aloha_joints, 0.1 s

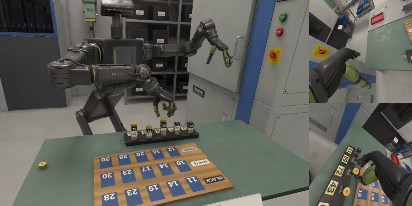R joints 81 43 -86 110 73 -54 16, 467 -62 134, 0 0 -100, 59 81 0, 35, tips 15 22 124, 24 72 126, 6 72 125, -10 41 64, -22 39 58. L joints 93 65 -62 103 76 -90 35, 501 329 336, 0 0 -100, -100 0 0, 96, tips 15 12 123, 21 -106 124, 4 -106 125, -13 -107 122, -28 -104 102. Torso joints 352. Base. Camera 994 -674 480, -65 68 -34, 71 70 3
[1.615, 1.127, -1.077, 1.806, 1.320, -1.565, 0.616, 1.00, 0.015, 0.012, 0.123, 0.021, -0.106, 0.124, 0.004, -0.106, 0.125, -0.013, -0.107, 0.122, -0.028, -0.104, 0.102, 1.412, 0.743, -1.506, 1.924, 1.268, -0.944, 0.287, 0.36, 0.015, 0.022, 0.124, 0.024, 0.072, 0.126, 0.006, 0.072, 0.125, -0.010, 0.041, 0.064, -0.022, 0.039, 0.058, 0.352, 0.000, 0.000, 0.000]

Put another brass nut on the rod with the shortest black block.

[1.615, 1.127, -1.077, 1.806, 1.321, -1.565, 0.616, 1.00, 0.015, 0.012, 0.123, 0.021, -0.106, 0.124, 0.004, -0.106, 0.125, -0.013, -0.107, 0.122, -0.028, -0.104, 0.102, 1.413, 0.745, -1.505, 1.923, 1.272, -0.945, 0.283, 0.36, 0.015, 0.022, 0.124, 0.024, 0.072, 0.126, 0.006, 0.072, 0.125, -0.010, 0.041, 0.066, -0.021, 0.039, 0.060, 0.352, 0.000, 0.000, 0.000]
